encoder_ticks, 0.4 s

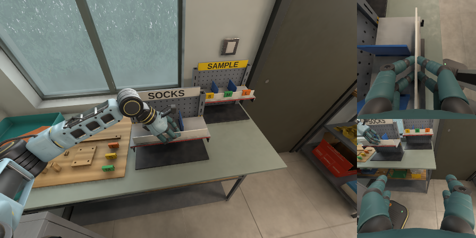R joints -44 1 97 138 -59 100 -140, 181 -402 267, 79 39 -47, 42 -90 -5, 112, tips 19 -66 131, 19 66 131, -19 66 131, -19 -66 131. L joints 52 51 -53 113 79 -69 70, 487 101 174, 24 -52 -82, -94 -34 -6, 0, tips 18 6 130, 19 -8 130, -19 -7 131, -19 7 130. Torso joints 808. Base. Head 11 44. Camera 132 15 612, 71 14 -69, 19 -98 0
1549,2063,3146,3620,1375,3182,454,112,19,-66,131,19,66,131,-19,66,131,-19,-66,131,2635,2629,1448,3334,2946,1258,2847,0,18,6,130,19,-8,130,-19,-7,131,-19,7,130,808,0,0,2048,2172,2548

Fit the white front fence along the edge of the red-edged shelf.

1549,2063,3146,3620,1375,3182,455,112,19,-66,131,19,66,131,-19,66,131,-19,-66,131,2635,2629,1448,3333,2945,1258,2847,17,18,18,131,19,-19,131,-19,-19,131,-19,20,131,808,0,0,2048,2172,2547
